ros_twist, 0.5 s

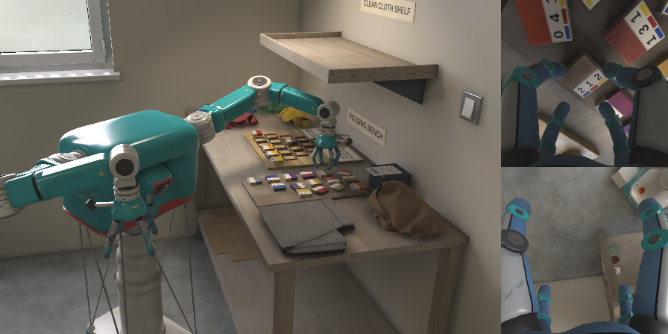R 419 -318 956, 0 1 -100, 0 100 1, 126, tips 0 -73 123, 72 0 123, 0 72 123, -72 0 123. L 377 640 862, 1 0 -100, 84 -54 1, 54, tips 0 34 123, 34 0 123, 0 -33 123, -33 0 123. Base. Camera 1366 -1002 1623, -59 71 -38, 77 64 1

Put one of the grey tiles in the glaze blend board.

right_twist: {linear: {x: 0.000, y: 0.000, z: 0.000}, angular: {x: 0.00, y: 0.00, z: 0.00}}
right_gripper: {position: 0.126}
right_thumb: {thumb_x: 0.000, thumb_y: 0.000, thumb_z: 0.000}
right_index: {index_x: 0.000, index_y: 0.000, index_z: 0.000}
right_middle: {middle_x: 0.000, middle_y: 0.000, middle_z: 0.000}
right_ring: {ring_x: 0.000, ring_y: 0.000, ring_z: 0.000}
left_twist: {linear: {x: -0.002, y: 0.001, z: -0.050}, angular: {x: 0.01, y: 0.01, z: -0.02}}
left_gripper: {position: 0.048}
left_thumb: {thumb_x: 0.000, thumb_y: -0.010, thumb_z: 0.000}
left_index: {index_x: -0.007, index_y: 0.000, index_z: 0.000}
left_middle: {middle_x: 0.000, middle_y: 0.010, middle_z: 0.000}
left_ring: {ring_x: 0.009, ring_y: 0.000, ring_z: 0.000}
cmd_vel: {linear: {x: 0.000, y: 0.000}, angular: {z: 0.000}}
